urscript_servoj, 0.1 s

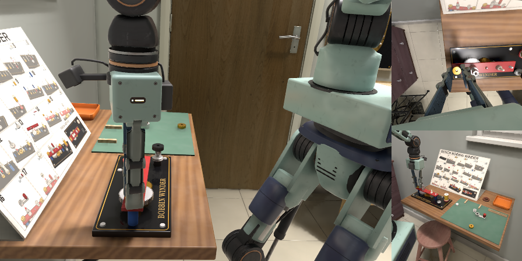R joints -42 53 -50 95 48 56 166, 554 78 874, 0 0 -100, -20 -98 0, 24. Torso joints 360. Base. Camera 689 492 1137, -46 -81 -35, -88 47 7
servoj([-0.7371, 0.9274, -0.8716, 1.6591, 0.8408, 0.9704, 2.9020])
rq_move(210)
set_torso([0.360])
set_base([0.000, 0.000, 0.0000])

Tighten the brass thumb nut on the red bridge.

servoj([-0.7355, 0.9303, -0.8713, 1.6570, 0.8395, 0.9732, 2.9051])
rq_move(219)
